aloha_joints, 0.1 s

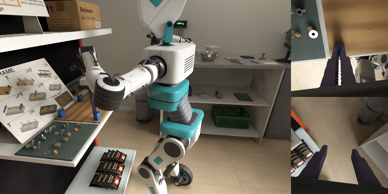R joints 115 80 -84 137 -92 104 -100, 374 -354 132, 41 -20 -89, -44 -90 0, 58. L joints 88 100 -68 135 104 -103 60, 263 390 61, 1 0 -100, 39 -92 1, 6. Torso joints 317. Base. Camera -311 896 435, 46 -79 -40, -87 -50 -1
[1.533, 1.737, -1.187, 2.348, 1.824, -1.804, 1.045, 0.05, 2.003, 1.397, -1.469, 2.391, -1.604, 1.811, -1.752, 0.45, 0.317, 0.000, 0.000, 0.000]

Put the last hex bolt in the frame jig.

[1.523, 1.747, -1.197, 2.355, 1.812, -1.787, 1.039, 0.00, 2.003, 1.398, -1.469, 2.391, -1.604, 1.811, -1.752, 0.45, 0.317, 0.000, 0.000, 0.000]
